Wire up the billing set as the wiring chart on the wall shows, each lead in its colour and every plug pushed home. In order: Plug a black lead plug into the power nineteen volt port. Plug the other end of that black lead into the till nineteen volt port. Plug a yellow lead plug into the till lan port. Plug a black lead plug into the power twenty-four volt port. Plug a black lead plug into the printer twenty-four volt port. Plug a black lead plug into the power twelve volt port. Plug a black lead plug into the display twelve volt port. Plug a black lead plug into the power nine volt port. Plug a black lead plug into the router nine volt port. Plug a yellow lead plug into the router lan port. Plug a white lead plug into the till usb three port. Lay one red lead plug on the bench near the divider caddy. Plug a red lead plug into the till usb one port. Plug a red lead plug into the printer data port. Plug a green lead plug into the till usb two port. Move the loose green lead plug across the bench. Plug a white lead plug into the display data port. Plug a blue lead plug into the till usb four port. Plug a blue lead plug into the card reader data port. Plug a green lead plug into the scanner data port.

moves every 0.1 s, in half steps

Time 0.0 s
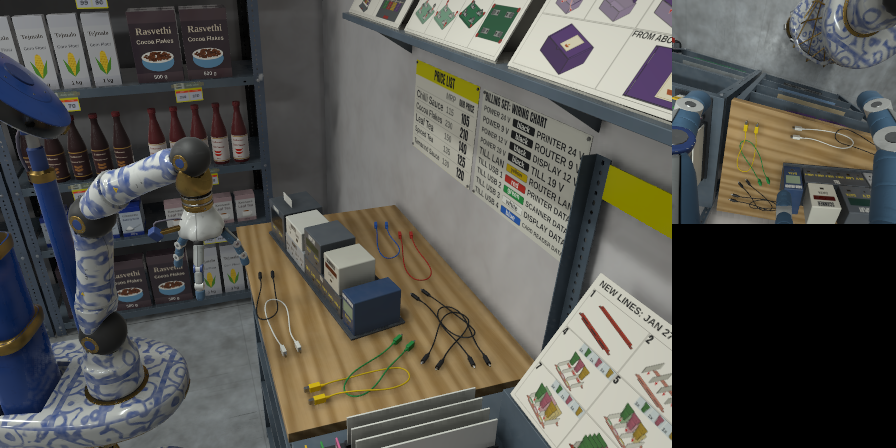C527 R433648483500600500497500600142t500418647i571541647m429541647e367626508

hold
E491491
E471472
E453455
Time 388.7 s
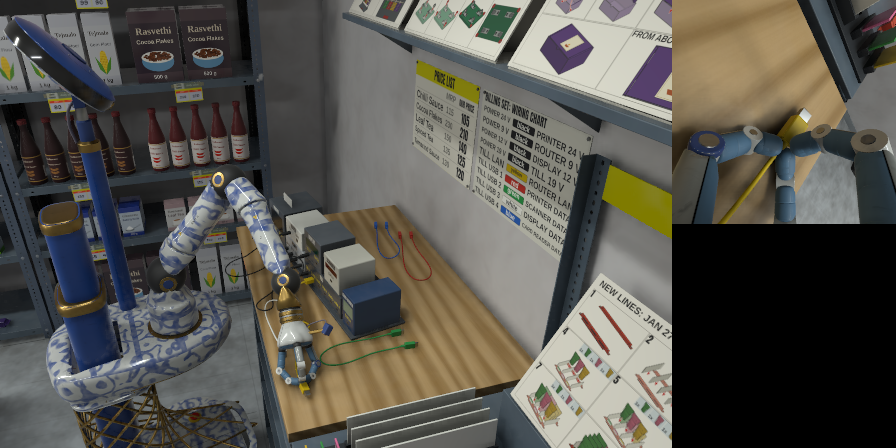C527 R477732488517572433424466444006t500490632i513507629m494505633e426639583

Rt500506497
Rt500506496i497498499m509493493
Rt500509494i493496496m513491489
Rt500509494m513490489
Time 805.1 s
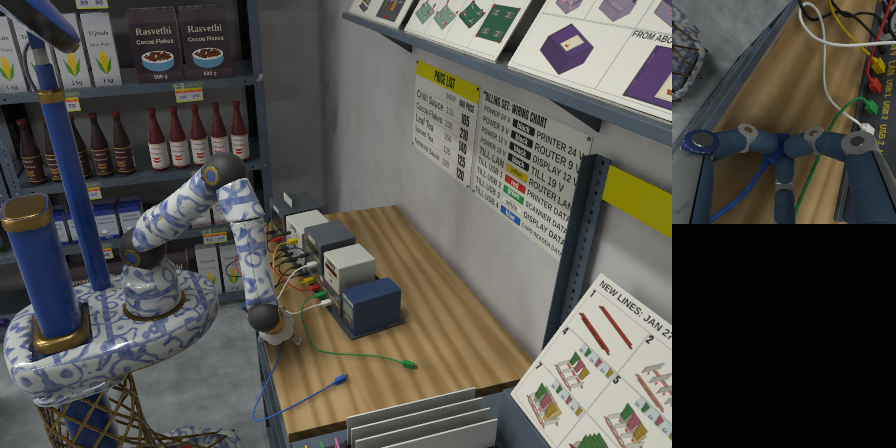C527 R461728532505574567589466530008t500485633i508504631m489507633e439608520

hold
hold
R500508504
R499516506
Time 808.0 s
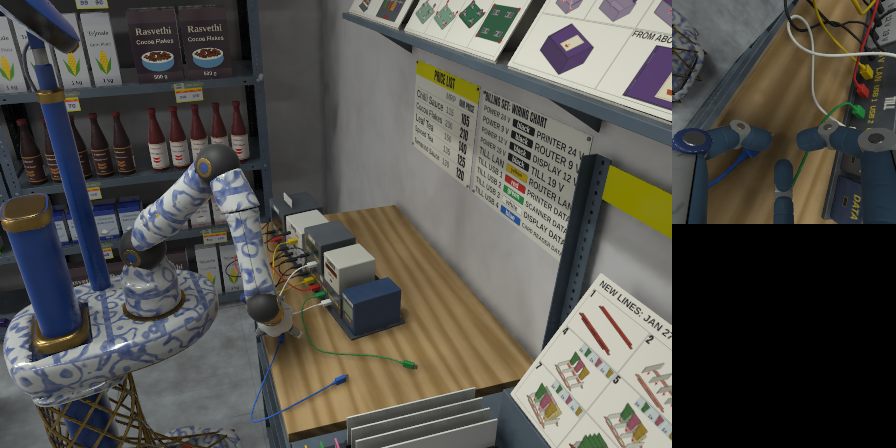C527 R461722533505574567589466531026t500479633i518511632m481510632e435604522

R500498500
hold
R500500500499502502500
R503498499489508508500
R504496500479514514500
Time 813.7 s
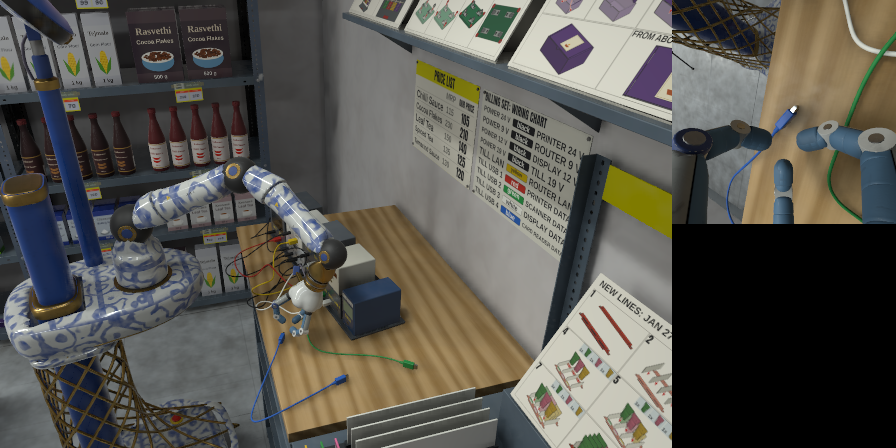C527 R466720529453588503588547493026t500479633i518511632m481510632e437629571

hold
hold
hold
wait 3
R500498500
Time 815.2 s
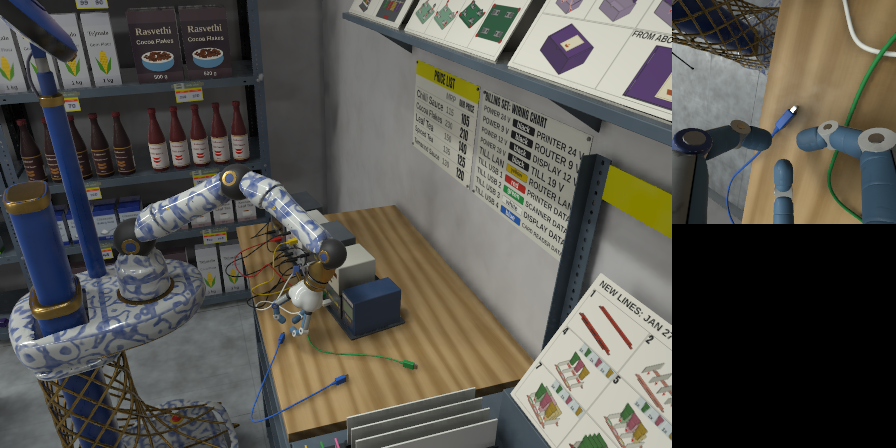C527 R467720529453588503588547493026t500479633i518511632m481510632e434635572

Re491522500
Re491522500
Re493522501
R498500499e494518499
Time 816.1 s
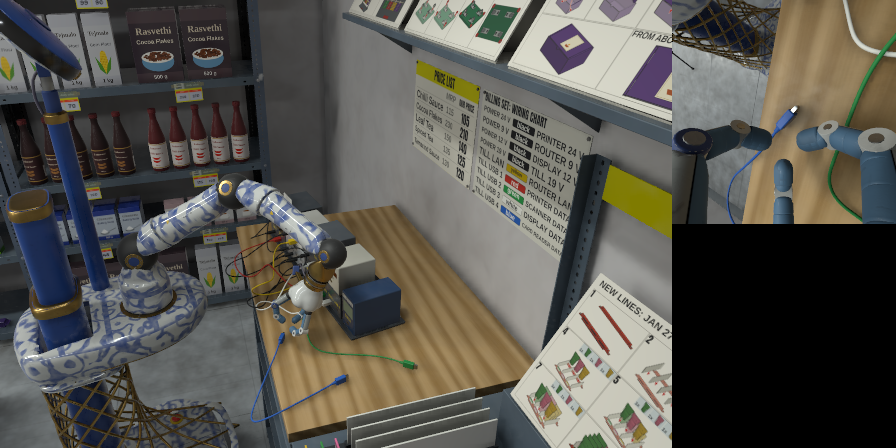C527 R467720529453588503588547493026t500479633i518511632m481510632e432641572

hold
R496504498500510500500
R493506496500520500500
R493504496500520500500
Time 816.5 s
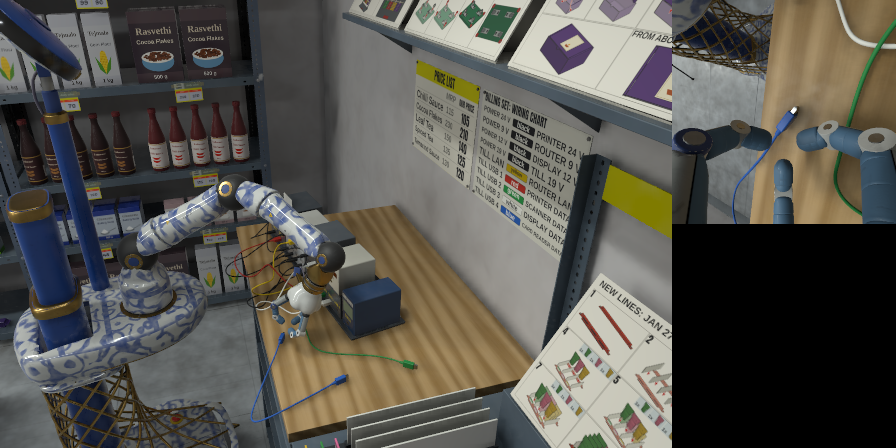C527 R466721529454588507587547486026t500479633i518511632m481510632e432642571

R495502497502514501500
R496502498502508501500
hold
hold
Rt500507503i492496502m508496502
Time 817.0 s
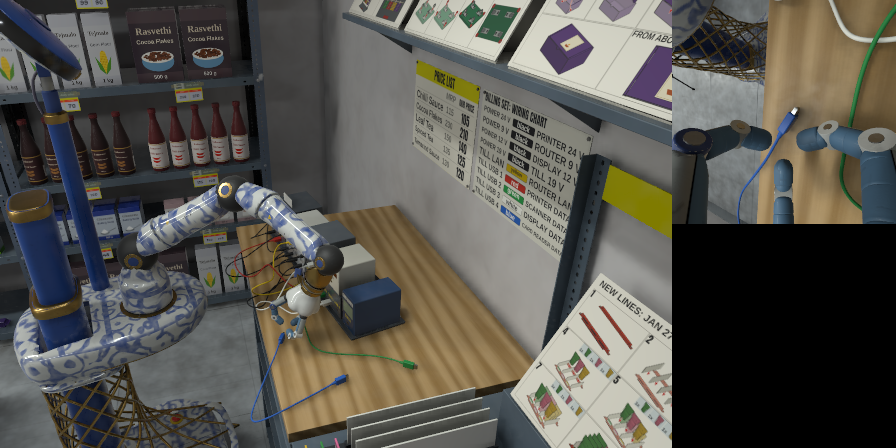C527 R465721528454588510586547481026t500479633i518511632m481510632e432642569

Rt500512504
Rt500513503i492495502m508496502
Rt500510501i492495501m508496501
Rt500505501i492495501m508495501
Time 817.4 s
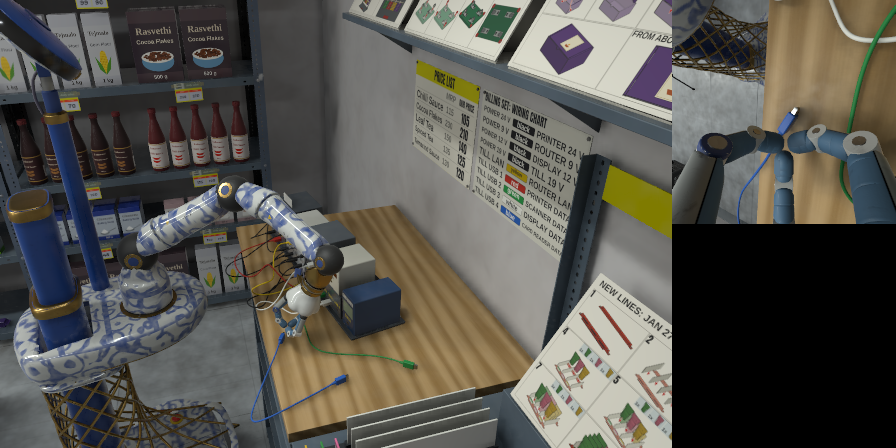C527 R465721528454588510586547481004t500493637i510506635m490506635e432642569

Rt500502502i492495501m508495501
Rt500500502i492495500m508495500
Ri492496500m508496500
Rt500501500i494497501m506497501
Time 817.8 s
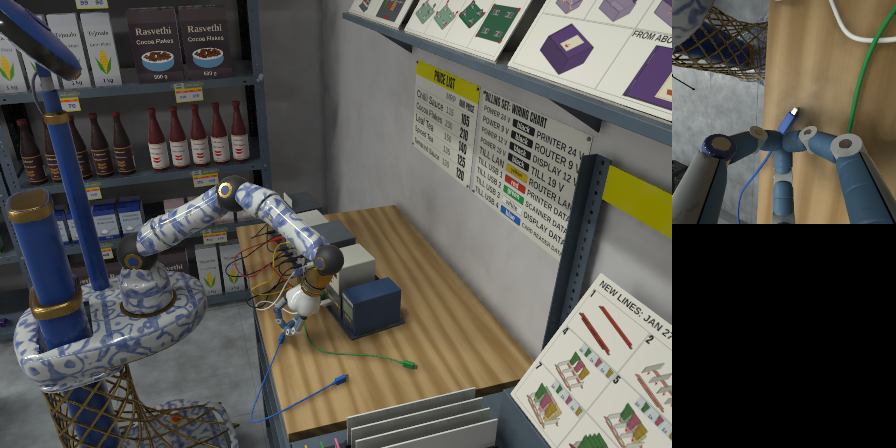C527 R465721528454588510586547481000t500491641i506502640m494503640e432642569

Rt500502500i496499502m504499502
Rt500501501i498500503m502500503
Rt500500502i499501503m501501503
R500502500t500498502i500502503m500501503
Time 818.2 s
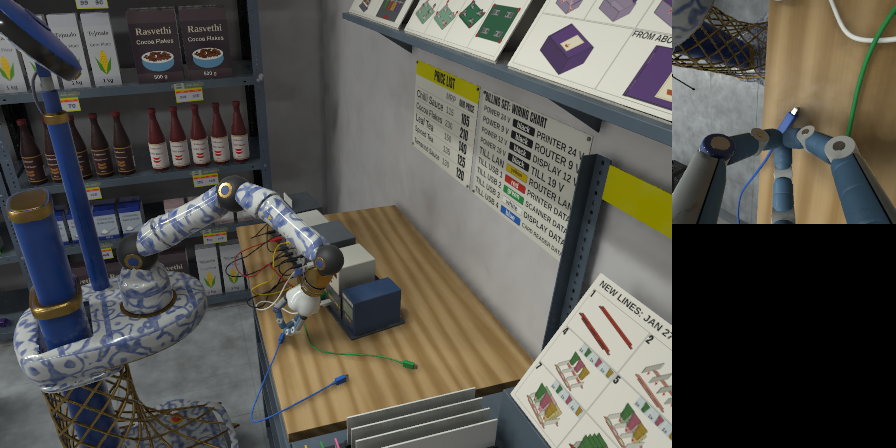C527 R465721528454588510586547481001t500490643i507503645m493503645e432642569

R500514500t500497503i500501502
R500528500
R498528499t500498502
R497522501
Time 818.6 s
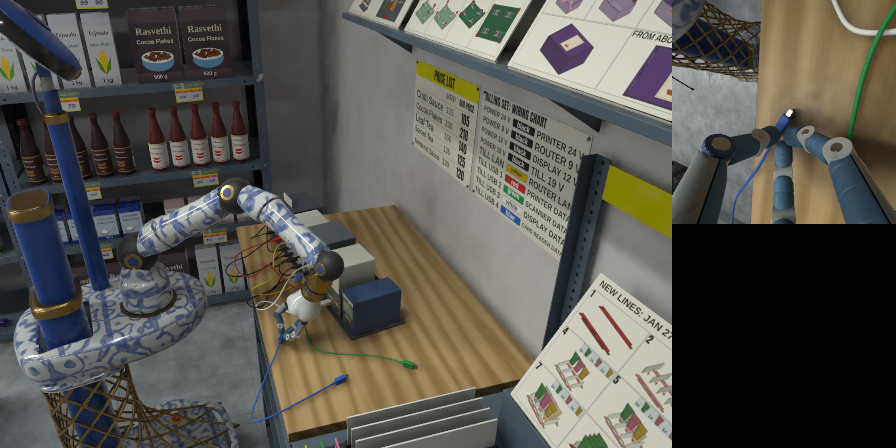C527 R465726528454588510586548481004t500487646i508504647m492504647e433644569

R495514502
R492508503
R493504501
R496504500
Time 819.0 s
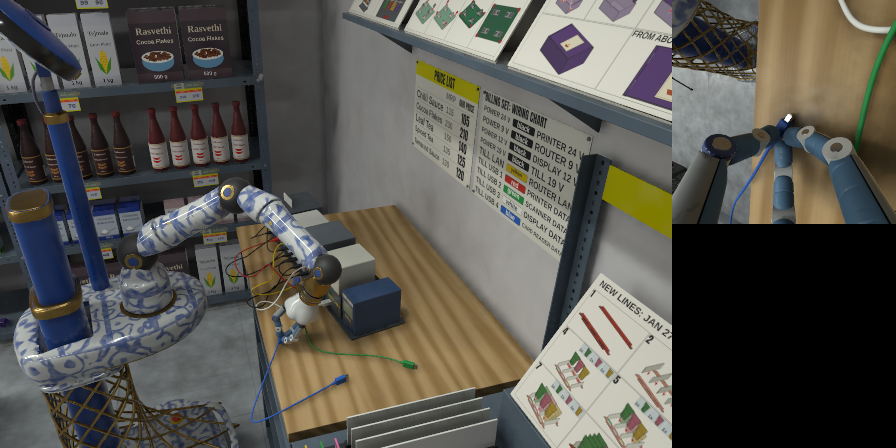C527 R464728529454588510586547481004t500486647i507504647m492504647e433643570

R500504500
hold
hold
R497502501t500501499
R497504501
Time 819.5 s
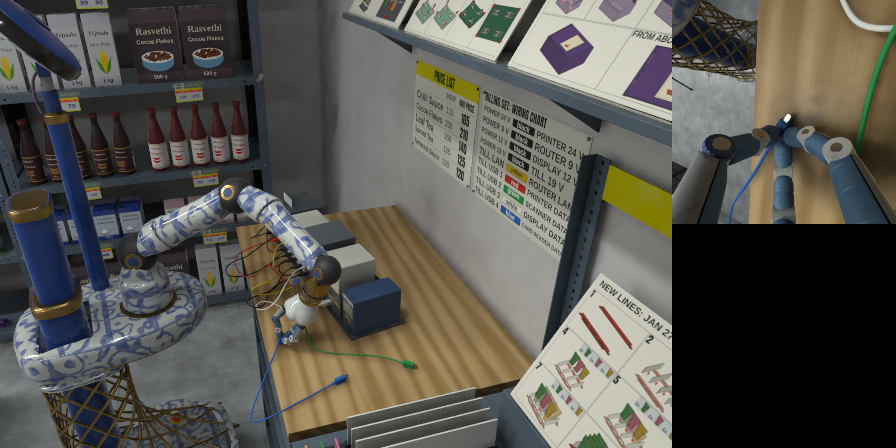C527 R463729529454588510586547481004t500486647i507504647m492504647e433644570

Rt500501499
Ri499499499
hold
Rt500502500
R498502499499500497500i498498499
R495500502497500483500t500502501m501500499
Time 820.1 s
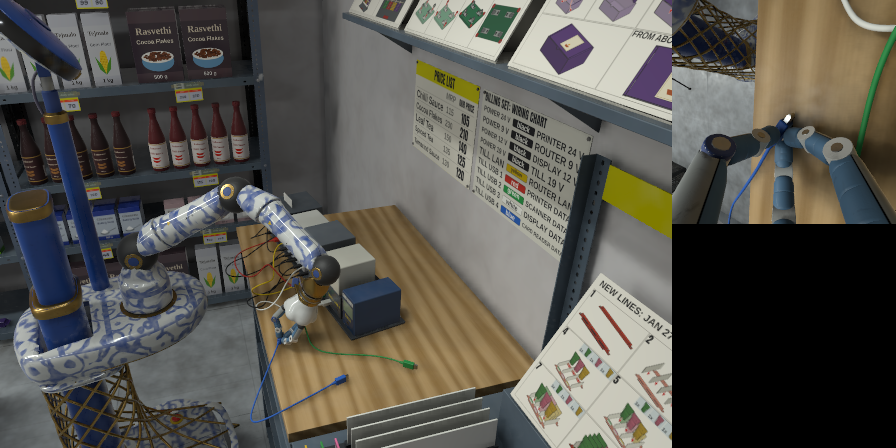C527 R463729529454588510586547481004t500487646i507504647m493504647e433643570

R490496502493500470500
R487496503491500464500
R487498505492500462500e442438527
R486500502492500462500t500497500i500499500m501499500
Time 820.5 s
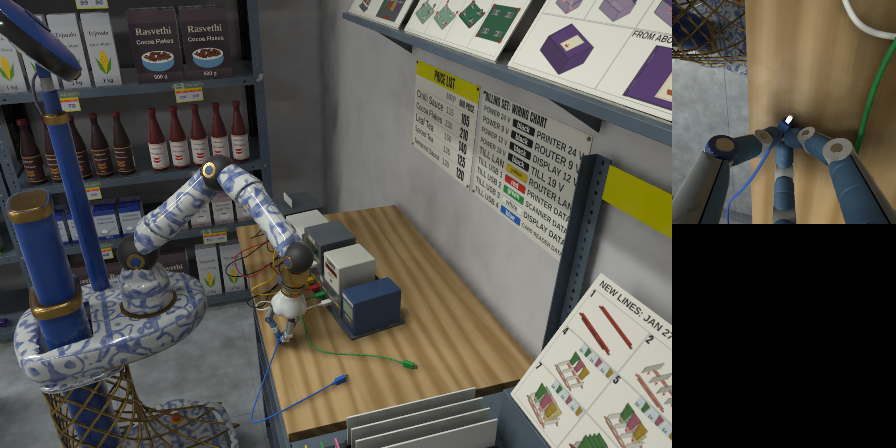C527 R462728529482598504596519479003t500489646i507505647m492505647e423630576

R486500502492500462500t500495500i501498500
R486502502492500462500t500493501i501497500
R485502504492500462500t500493501
R487502503492500462500t500496501i500497499
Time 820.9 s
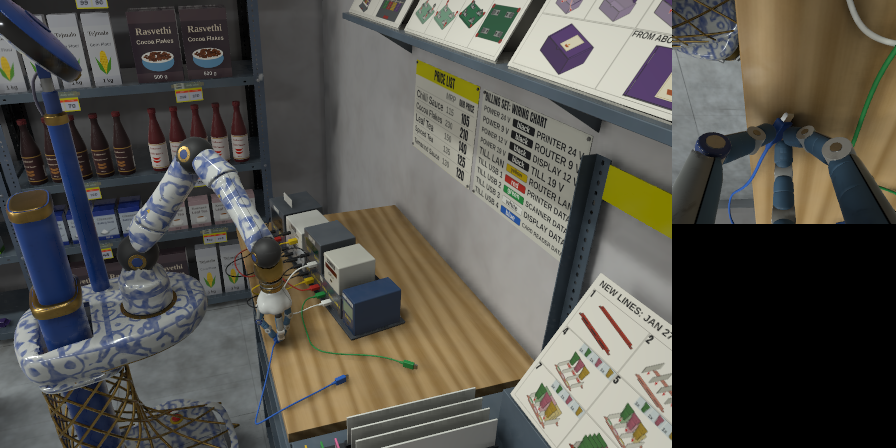C527 R460727530506600499597494478007t500482647i507503647m493504647e408618577

R489504504493500465500t500502501i499498499
R488502501495500475500
R490502502495500487500
R493502501t500509497i499502500
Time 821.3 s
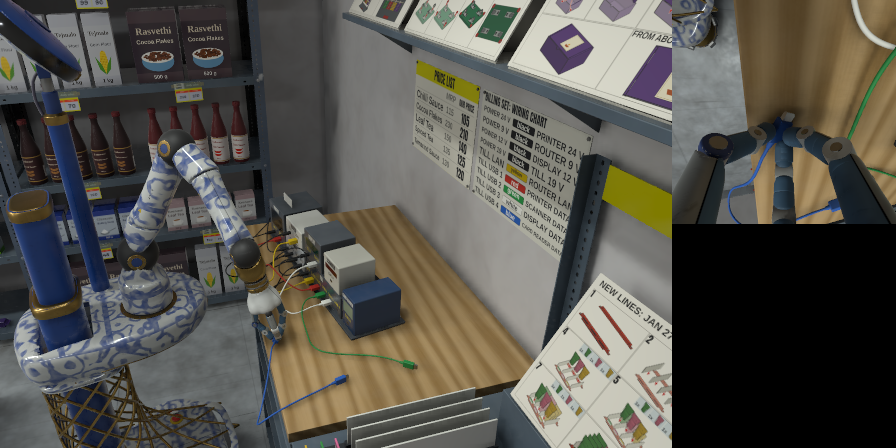C527 R458727530525597494594474479007t500482648i507504646m493504647e398611574

R492500503t500513495
R492504503t500516494i499502501m501499499
R495508502502500501500t500513494i499500500m501497498
R497510501505500513500t500507496i499497499m501494497
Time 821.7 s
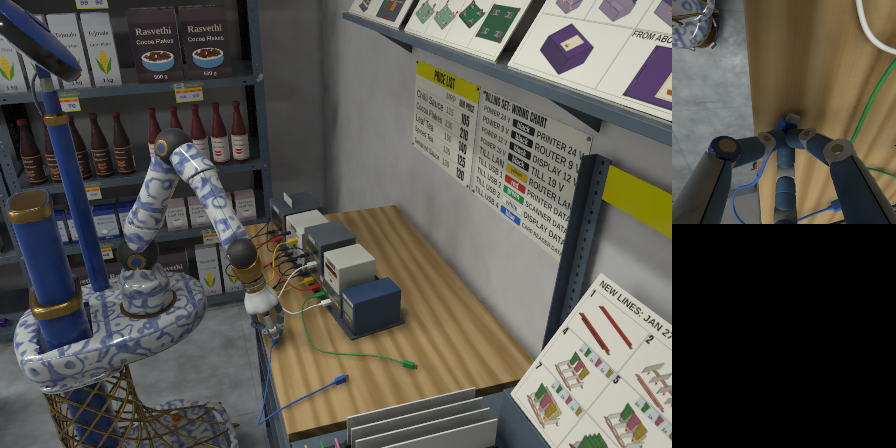C527 R456728530524597495595475479001t500493644i507507647m493506647e397610573

R502510501504500529500t500499499i499495499m501492497
R504508502493502532500t500493502i499492499m501493498
R501506503483502530500t500493503i500491500m501495500
R499506502486502520500i502490500m502500501
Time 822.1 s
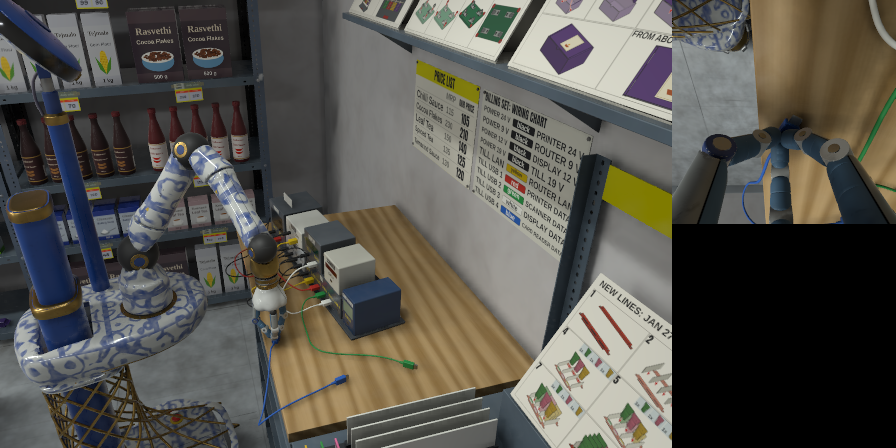C527 R456728531504599489598494479001t500488646i504501645m491500646e405616581

Ri505493501m502503500
Ri508497502m502504500
Ri509502503m502504500
Ri510507504m502506501
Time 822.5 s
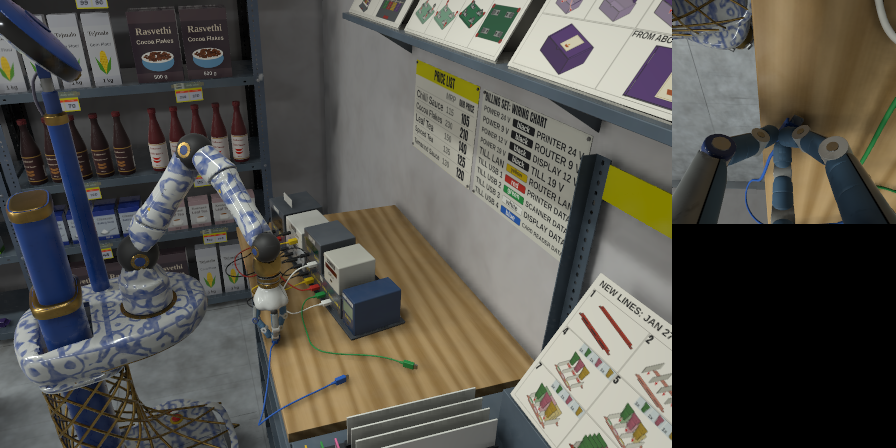C527 R456728530502599488597495478003t500486647i506499645m492503646e407617583

Ri510510505m501503501
R498510499503500504500i504504502m501502500
R497518496505500507500t500500499i499498500m499498500
R496524494507500508500t500501498
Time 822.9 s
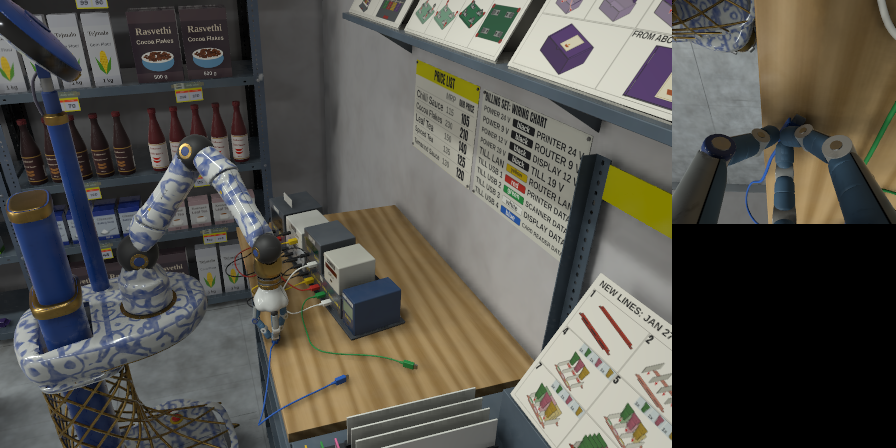C527 R456728530501599490598497478003t500487646i507500645m494504646e408618582

R494526495507500504500t500502496
R491526496508500502500t500503495
R490526497508500502500t500499495i500502500m498499500
R490526497510498503500t500493496i501504497m496499497
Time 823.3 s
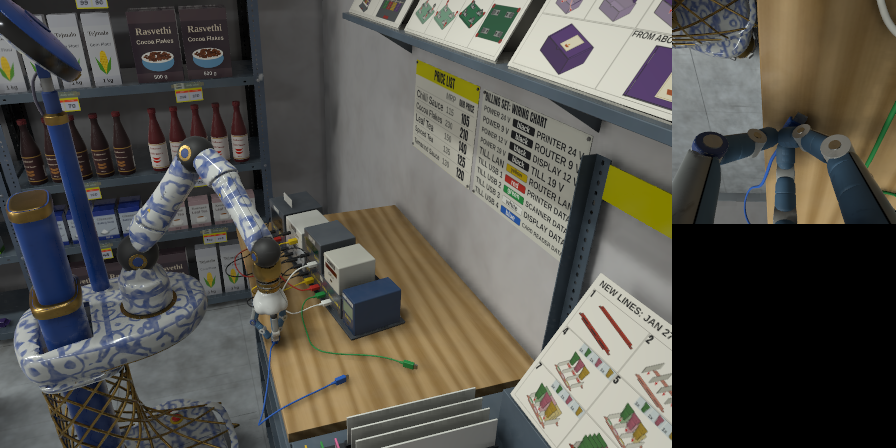C527 R455729529501600496598498478002t500485642i506498642m496505643e409618579

R490526497511498501500t500495495i501505497m495499497
R492522498509494500500t500498494i501505498
R495516497506486501500t500502493m494497502
R497514496504482502500t500504494i502505502m493497503
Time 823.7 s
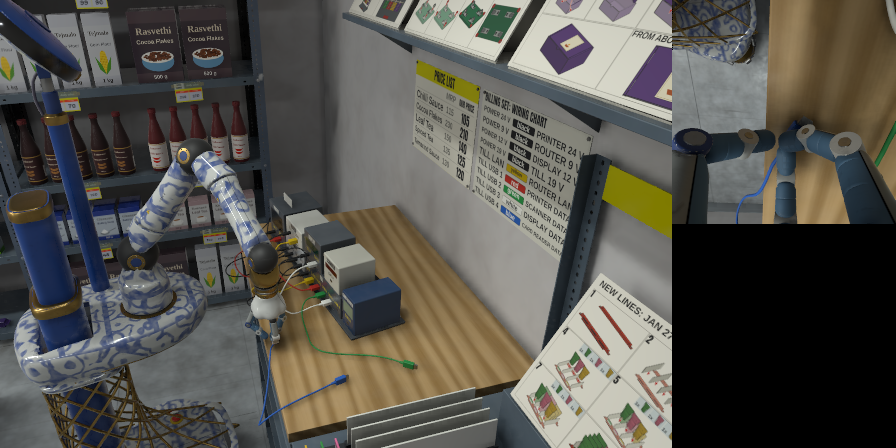C527 R455730529501600501599499483005t500483635i506500637m495505637e409618575

R499512497502480501500t500505496i502505504m492497505
R501512498504480500500t500504499m491497506
R502512496507480499500t500506497i502506506m491498507e512506486
R502514496507482499500t500504499m491499507
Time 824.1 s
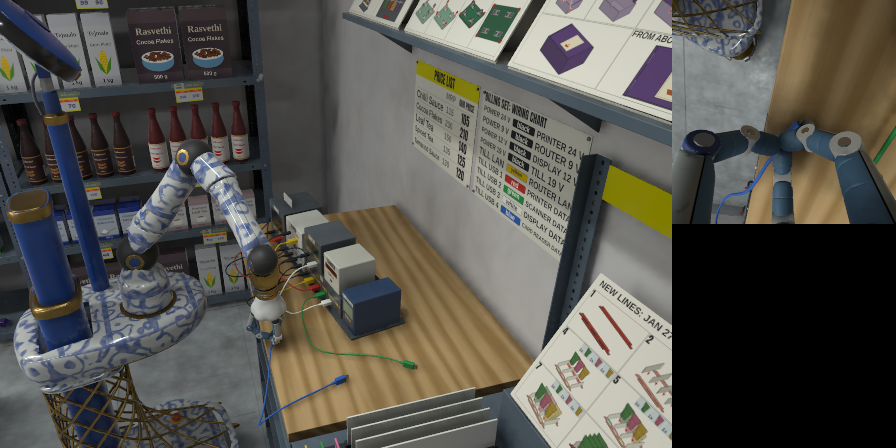C527 R455730529502600505600498500000t500488631i507499637m495501637e409618572

R502516496507482499500t500505499i502507507m490501508
R504516496510480498500t500505499i502508507m489502508
R504518496511482496500t500506498i503508507m488502509
R505520498512482495500i503509507m487503509
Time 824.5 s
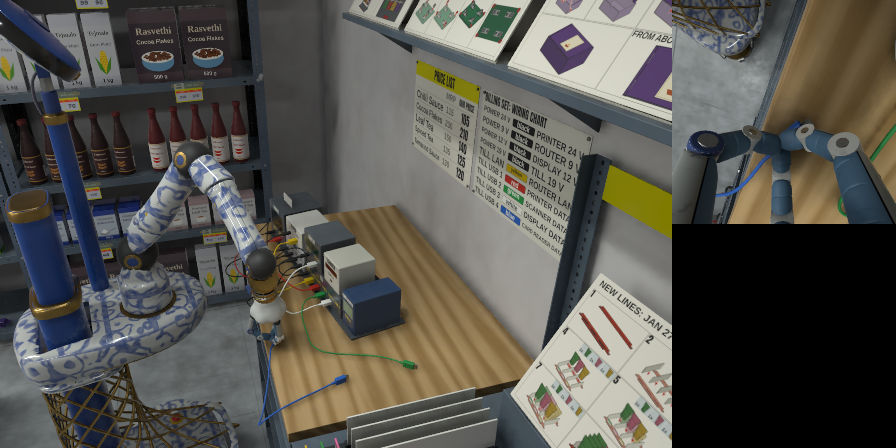C527 R455730528503599512599495513000t500489633i507499639m495500638e409618568

R506522496513482495500m486504509
R508522497513482495500i503510507m485505510
R509524500513482495500i503510507m485506510
R508526502514484494500m484507510
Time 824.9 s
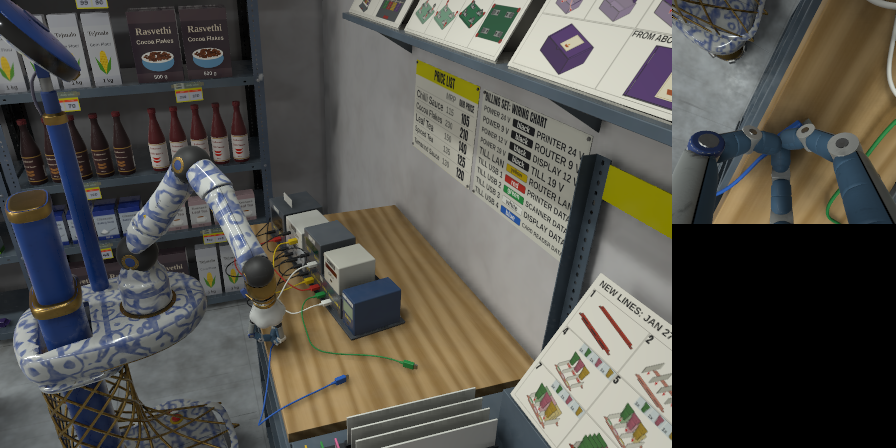C527 R456730528505597522596489525000t500489634i507500640m495499639e410619562

R509528500516484495500i503510507m483508511
R510528503511488496500i503511507m483509511
R509528504505494498500m482510511
Rm481511512
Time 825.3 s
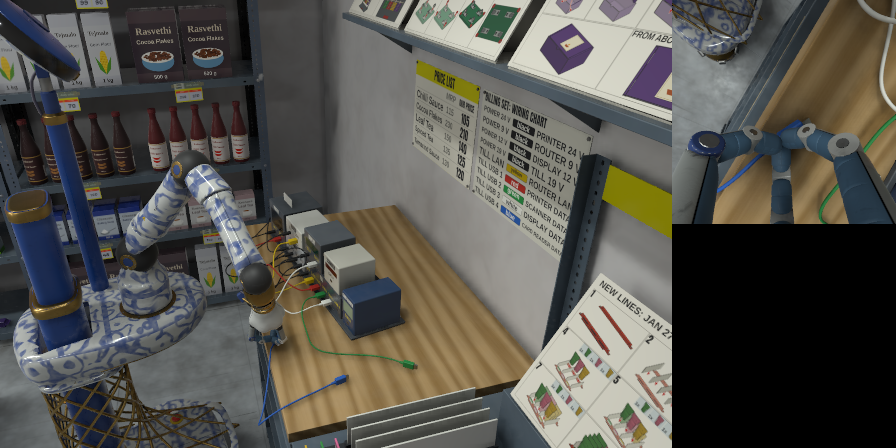C527 R456730528506595529594485531000t500489634i508501641m495500639e411620558

Ri502511507m480512512
Ri502511506
R507524508t500517495i498508506m483510512
R507516508t500512495i497507505
R507508508t500505496i498507505m482511512
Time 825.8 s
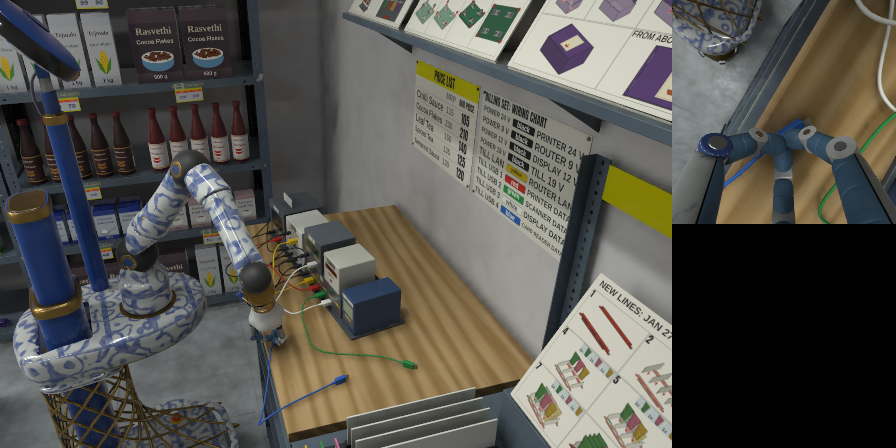C527 R456729527506595529594485531000t500493636i507504644m494503642e410619558

R509510509t500499496i502507503m480511510
Rt500500496i502505500m480511508
Ri501504499
R504514506i501497497
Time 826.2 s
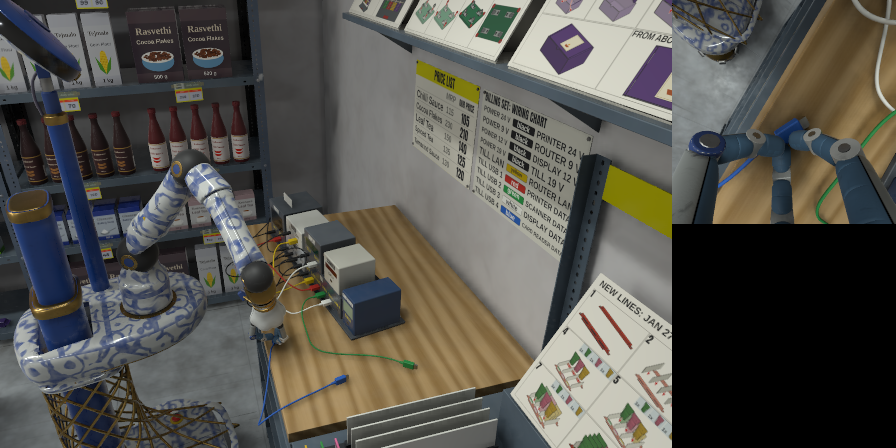C527 R456729528506595529594485531003t500492633i507510645m492502642e410619558

R504518504i501493496m481513508
R504524504t500502498i501493496
R504528504t500502498i501495498m481513509
R504528506t500501499i500498499m480513511
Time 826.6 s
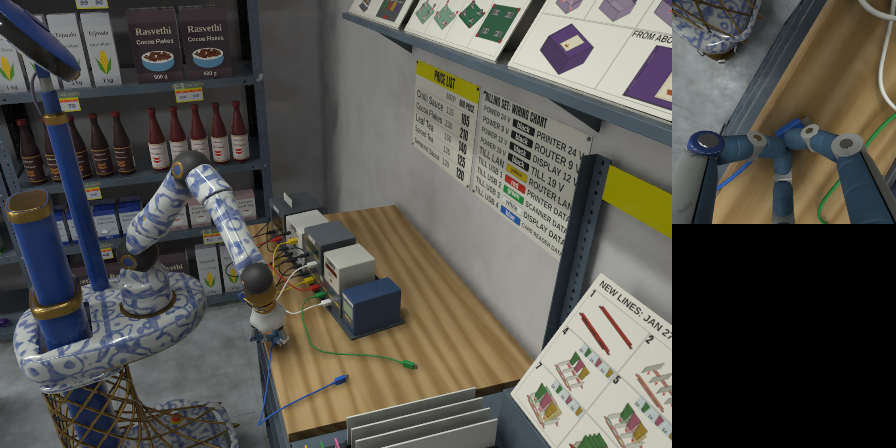C527 R456730528506595529594484531000t500492631i509504641m493503638e411620558

Rt500501500m479513512
Rt500502498i499497500m478514512
Rt500501499
Ri498497500m477515513
Ri498496500m476515513
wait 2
Ri498495500
hold
Ri497495500
hold
R502526505499500502500t500515497i492492499m482513514
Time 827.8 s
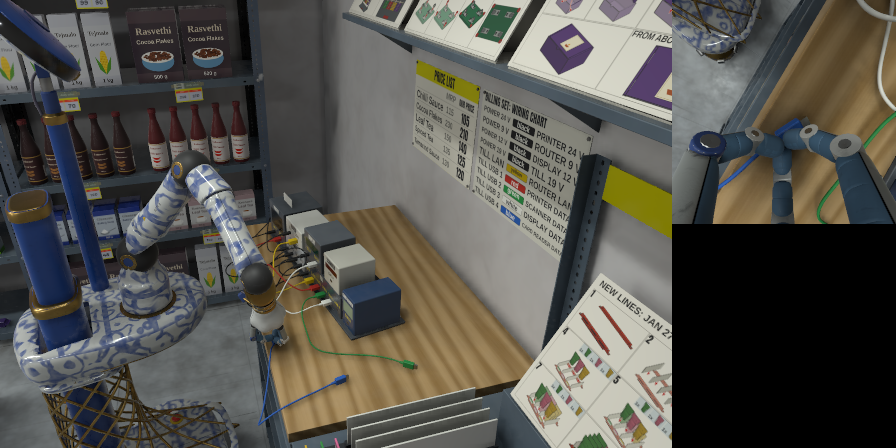C527 R456730528507595529594484531001t500491632i508503641m493502639e411620558

R500514504492500503500t500511497i492491498m484512513
R499502502484500505500t500505497m484512512
R503506504479500505500t500501497i494490496m482511510
R502510501478500505500t500501497i498495496m483510508
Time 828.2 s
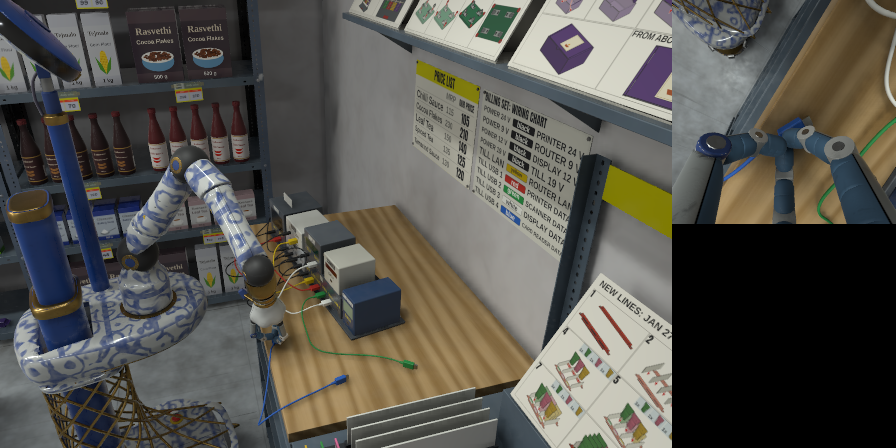C527 R456729528505598522594488532000t500494634i507503645m492505643e408618562

R501514498481500506500i499498496
R502518496487500505500t500502497m484508507
R500520496t500503496
R500522496501500503500m483507508
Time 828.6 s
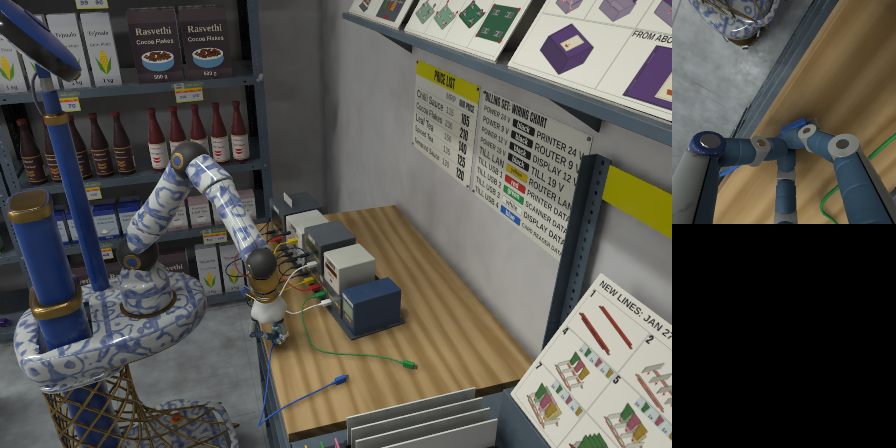C527 R456729527503599510594494533000t500495631i508502642m494507642e408617566

R499522493508500502500m483506508
R499524493516498499500t500501500
R500524496519498498500t500501499i497497499m482505508
R500526500518500500500t500502499
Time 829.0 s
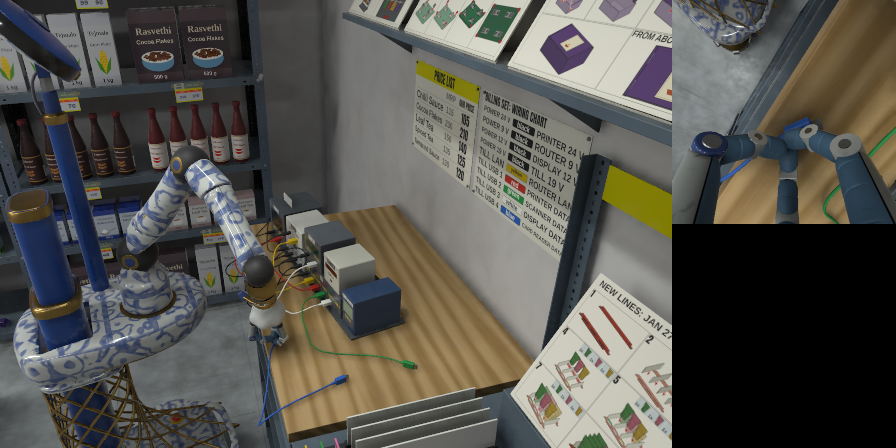C527 R456729526505598520594489533000t500494631i508503641m496508641e409618561

R501526503516500499500t500501501i496496499
R501526503513500500500t500501501m481504509
Rm480503509
Rt500502499i495495499
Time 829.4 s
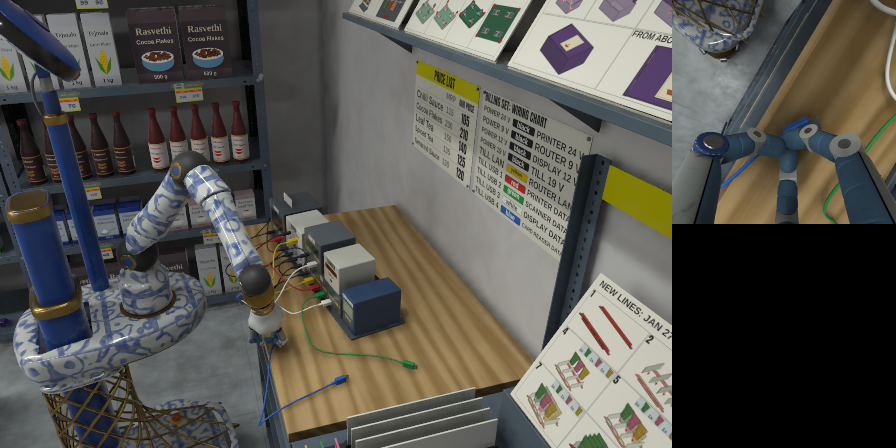C527 R456730525507596529594484531000t500493632i508503641m495507641e410620556

Rm479502509
Rm479501509
hold
Ri494495499m478500509
Ri494495498
R501526503m478499508
Ri494495498m477498508
Rm477498508
Ri494494498m477497508
R501524503498500504500t500515495i490492497m481495508
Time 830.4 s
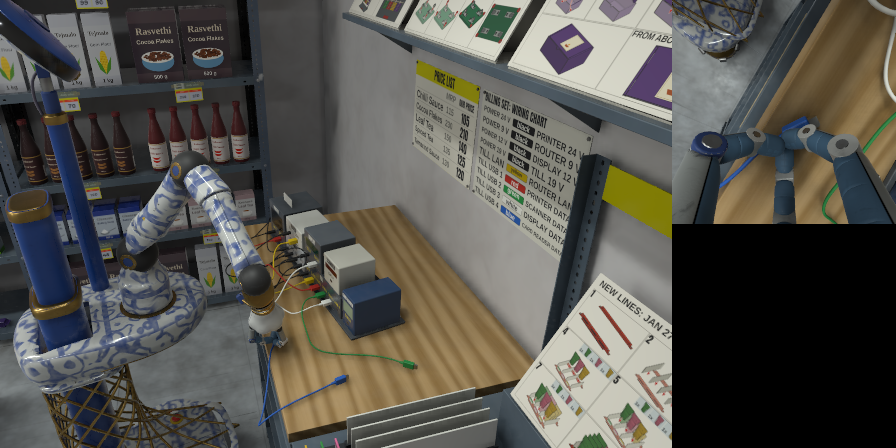C527 R456730526507596529594484531000t500492633i507502641m493505641e410620556

R498512504486500506500t500512496
R497498505471500508500t500506496i490491497m501496500
R502500510465500507500t500499496i498496498m501501499
R504502511467500508500t500494497i503499495m508504493
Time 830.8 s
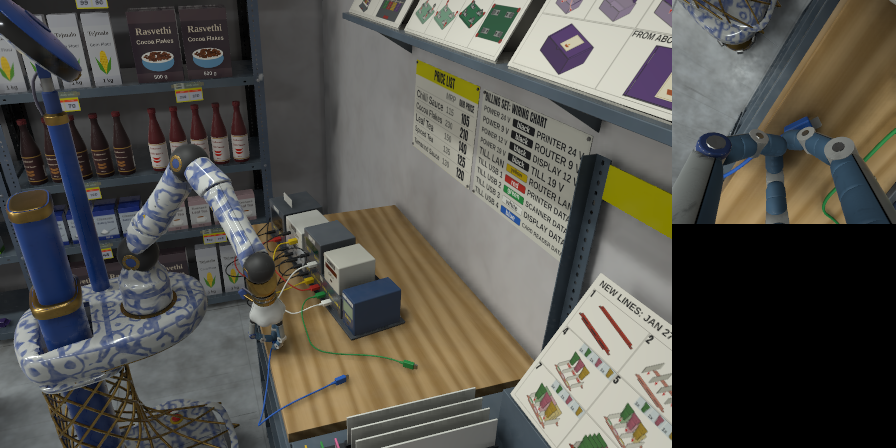C527 R455729526504599515594491533006t500494635i505503644m480500648e408617564

R503502508477500506500t500494498i505501493m507506492e502500546
R502500505486500502500t500491500i509505495m502507491
R501502503493500501500t500491501i511508496m495507493
R501504498t500492501i511508497m492506495
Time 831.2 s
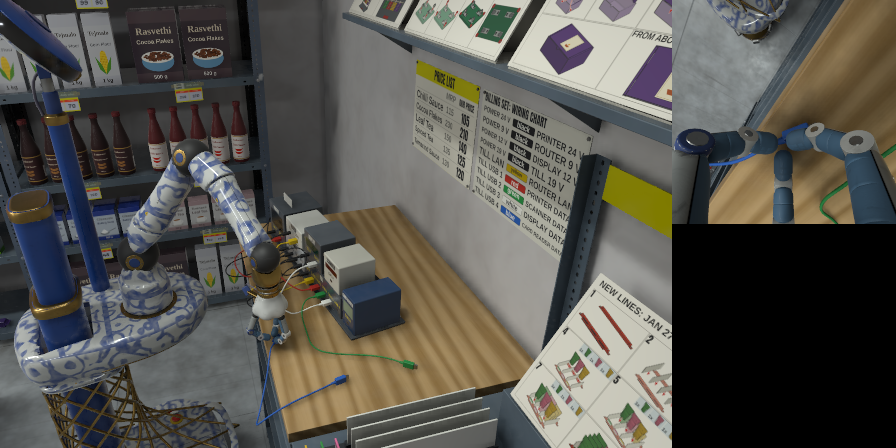C527 R456729527501600500594499533015t500484633i513506636m487507637e408617571

R502508496t500494500i507505497m493504496
R498508495
R498508495i501501499m499501499
R498508495
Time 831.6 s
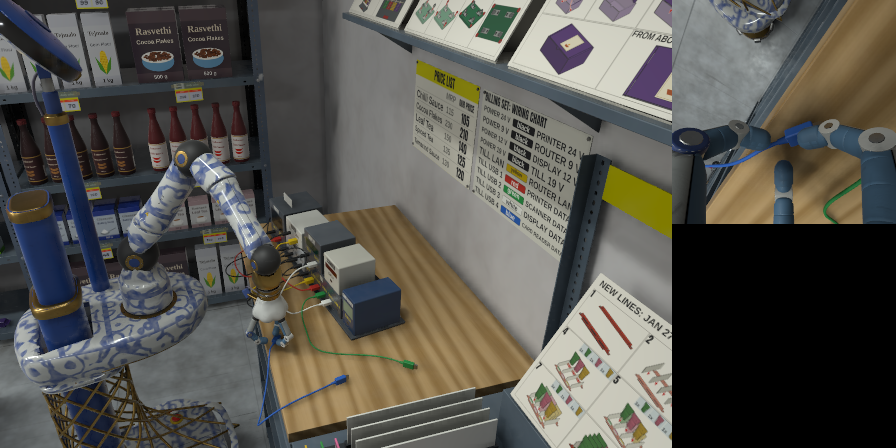C527 R456730526500600500594500533029t500478633i520511633m480511633e409618570

R500506496504504500500
R500504496507506499500
R500502496505504498500
hold
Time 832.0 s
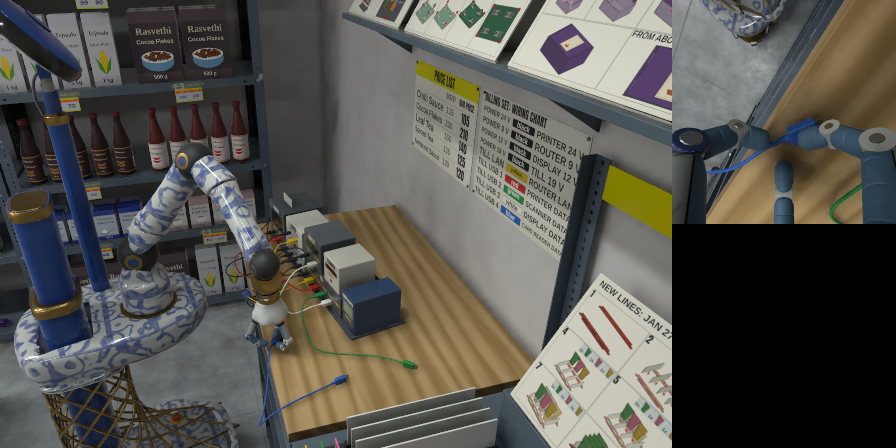C527 R456731525501600503595498531029t500478633i520511633m480511633e410618568

hold
hold
R497504501513506497500
R497508501525510495500
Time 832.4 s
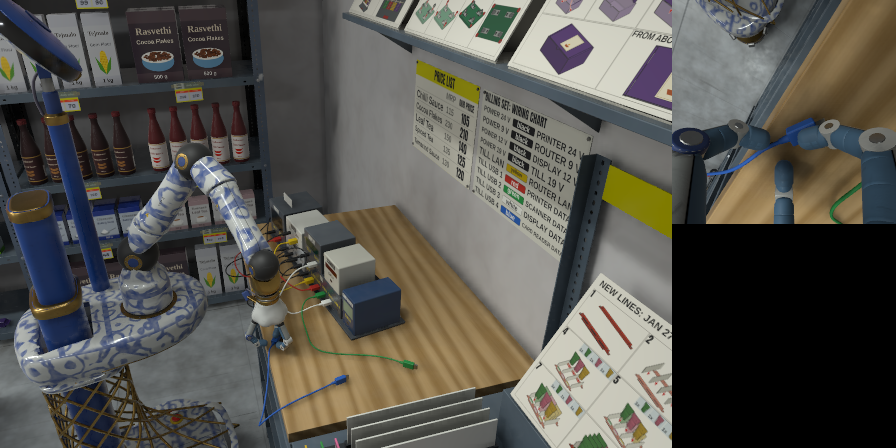C527 R456732525502600507596496529029t500478633i520511633m480511633e410618566

R498508499530510493500
R497508501531508491500
R499506502524506492500
R500504500516502495500i501501501
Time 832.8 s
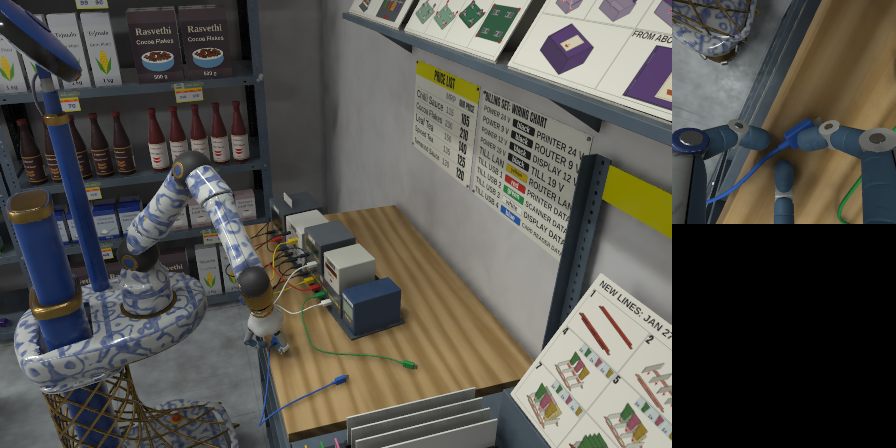C527 R455733526508596526597486521029t500478633i519511632m480511633e411620557

Ri501501501
hold
Ri501501501
hold
Ri502501501
R501500503503500499500
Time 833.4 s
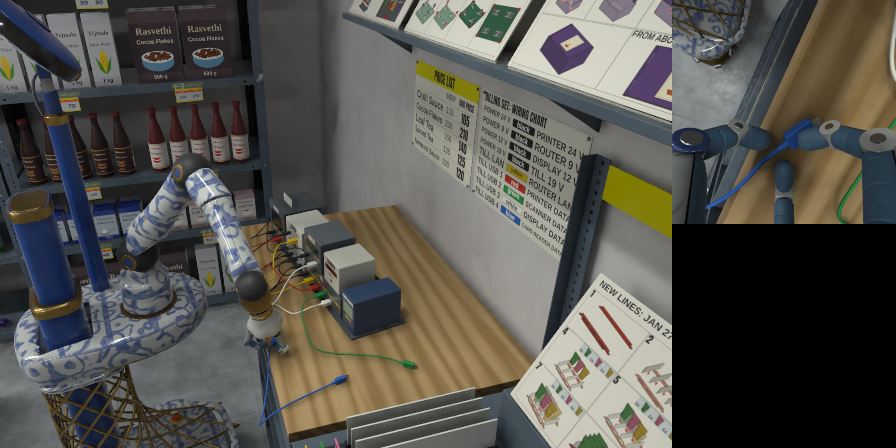C527 R455733526510595530597484520029t500478633i519511632m481511633e411621556

R501498507505500498500
R501498512
R501498512502502501500i499499500
R501500507
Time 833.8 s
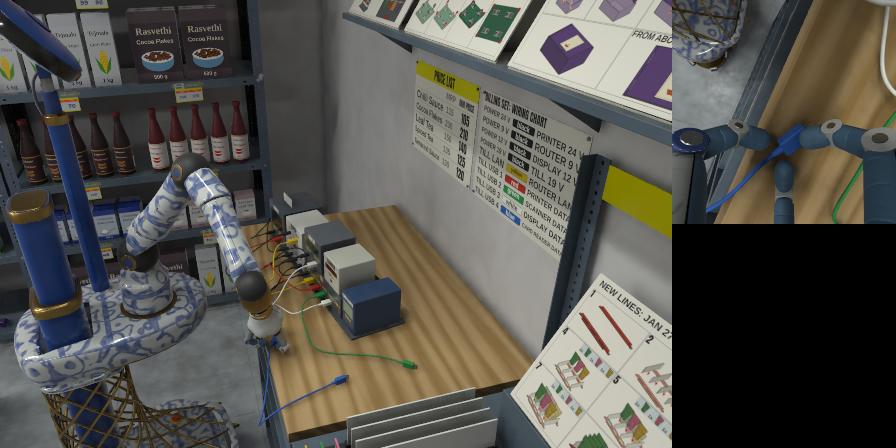C527 R456733528510594533597483519030t500478633i521512633m481511633e410620555

R501500503500500500500
hold
hold
hold
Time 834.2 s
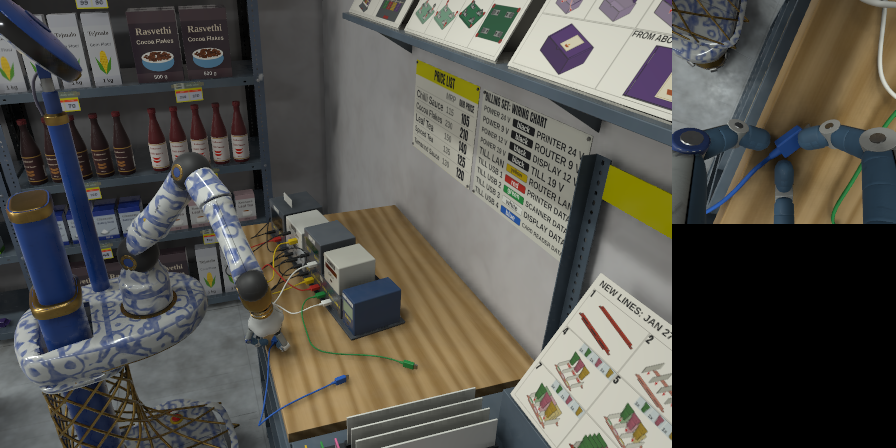C527 R456733529510594533597483519029t500478633i520511633m481511633e410620556

R499500497511500496500t500505500i495497500m505497500
R498500495519500494500
R499500493521500493500i495497500m505497500
R499500497521500493500t500503500i495497500m505497500
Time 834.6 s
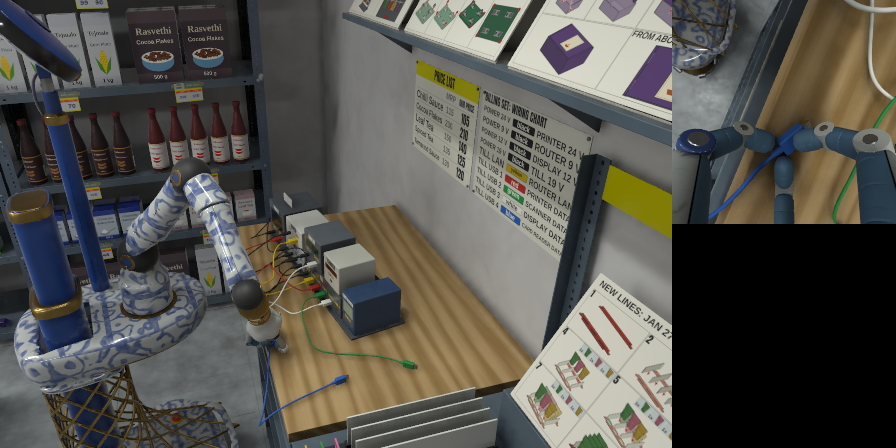C527 R456733528513590541596478517020t500482633i516509633m484509633e411622550

R498500495526500493500t500503500i495497500m505497500
R498500495529500492500t500504500i495497500m505497500
R498502495524500492500t500504500i495497500m505497500
R499502497519500494500t500504500i495497500m505497500
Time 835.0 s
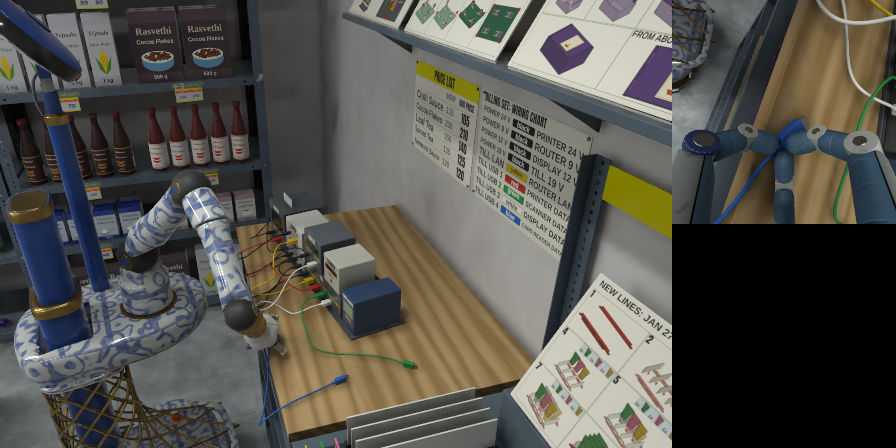C527 R456732528518579559594469512008t500486633i510505633m491506633e413627541

R498502499511500496500t500504500i499500500m502498500
R500502500505500498500t500501499i498499498m502498498
Rt500503498i494497496m505496496
Rt500504497i493496495m506496495
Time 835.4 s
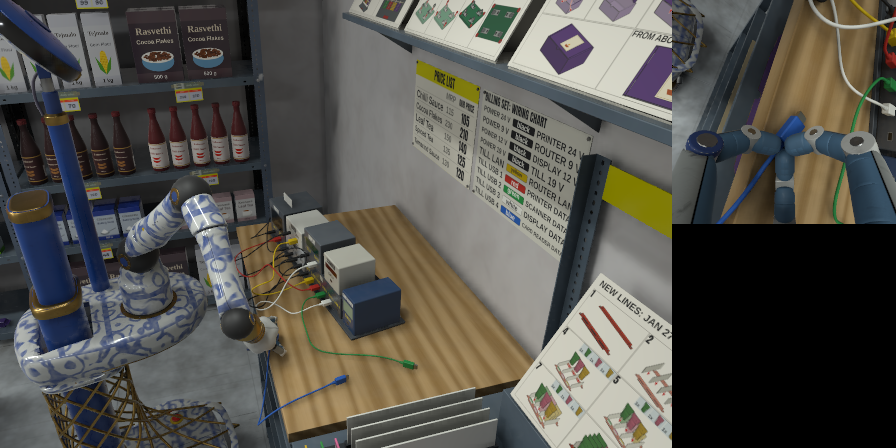C527 R456732528520575563594467510004t500488633i508505632m493505633e413629539

Ri493496496m506495495
Rt500505497i493496496m507495495
Rm507495495
Rt500505496i494497496m508495494
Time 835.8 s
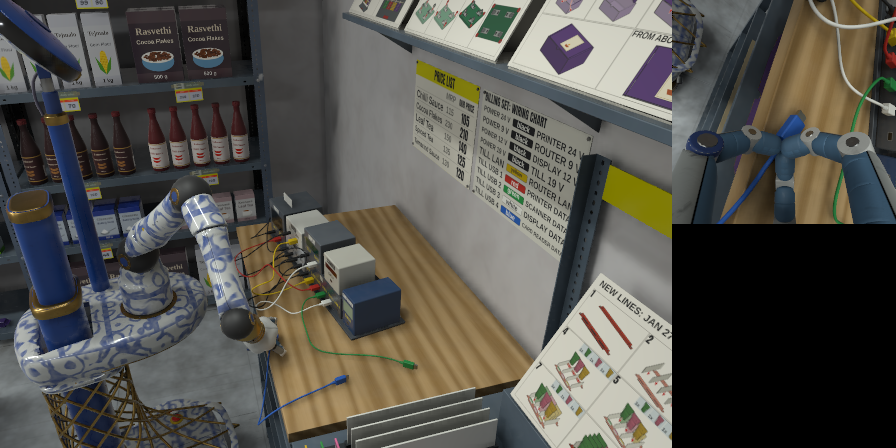C527 R456732528520575563594467510002t500488633i506503631m493505633e413629539

Rt500507496i492496495m509494493
Rt500507495i492496494m510493492
Rt500508495i491496494m511493491
Ri490496493m512492490
Rt500509494i490495493
Ri489495492m513491489
